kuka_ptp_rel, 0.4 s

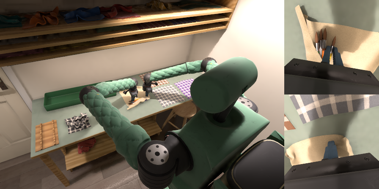R joints 84 40 -110 90 84 -66 -33, 823 -233 14, 0 0 -100, -100 9 0, 0. L joints 85 12 -112 77 89 -67 -33, 831 -82 15, 0 1 -100, 99 -16 -1, 11. Torso joints 706. Base. Camera -77 426 1045, 61 -41 -68, -52 -85 4

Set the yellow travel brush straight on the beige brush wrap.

R: GRIP(0.2)
L: PTP_REL {A1 0.04, A2 1.18, A3 0.14, A4 0.57, A5 -0.20, A6 -0.06, A7 -0.58}
L: GRIP(8.8)
